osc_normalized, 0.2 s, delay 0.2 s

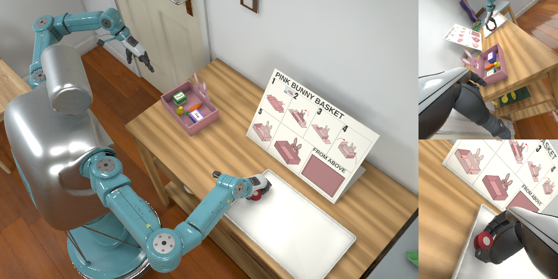R 514 -475 22, 2 0 -100, 100 -8 2, 35, tips 15 20 124, 21 71 125, 4 70 125. L 482 233 132, -1 1 -100, -42 91 1, 72, tips 15 12 123, 16 -106 123, 7 -44 75. Base. Camera 109 -930 1268, 27 49 -83, 80 -59 -8

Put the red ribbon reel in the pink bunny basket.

[0.004, 0.087, 0.207, 0.000, 0.000, 0.000, 0.57, 0.001, 0.007, 0.000, -0.001, -0.009, -0.005, 0.000, 0.000, 0.000, 0.000, 0.000, 0.000, 0.000, 0.000, 0.000, -0.49, 0.000, 0.000, 0.000, 0.000, 0.000, 0.000, 0.000, 0.000, 0.000, 0.000, 0.000, 0.000]
